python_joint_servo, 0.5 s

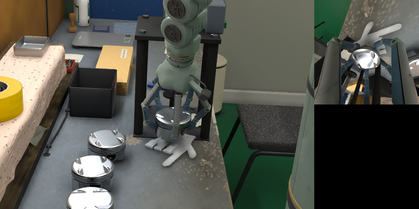R joints -31 21 -32 24 35 2 -19, 383 336 57, 36 2 -93, 25 96 11, 78, tips 0 -44 190, 46 -15 191, 26 36 191, -27 38 191, -45 -15 191. Torso joints 340. Camera -740 384 604, 91 -1 -41, 1 -100 5
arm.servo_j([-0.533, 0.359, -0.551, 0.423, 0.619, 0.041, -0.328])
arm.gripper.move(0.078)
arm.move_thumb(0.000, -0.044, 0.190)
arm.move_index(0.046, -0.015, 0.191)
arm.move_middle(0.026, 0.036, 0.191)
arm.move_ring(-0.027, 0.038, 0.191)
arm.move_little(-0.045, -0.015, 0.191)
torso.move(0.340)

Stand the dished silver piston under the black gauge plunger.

arm.servo_j([-0.429, 0.362, -0.595, 0.396, 0.475, 0.060, -0.188])
arm.gripper.move(0.063)
arm.move_thumb(0.000, -0.012, 0.182)
arm.move_index(-0.002, 0.001, 0.175)
arm.move_middle(-0.002, -0.002, 0.176)
arm.move_ring(0.002, -0.002, 0.175)
arm.move_little(0.002, 0.000, 0.176)
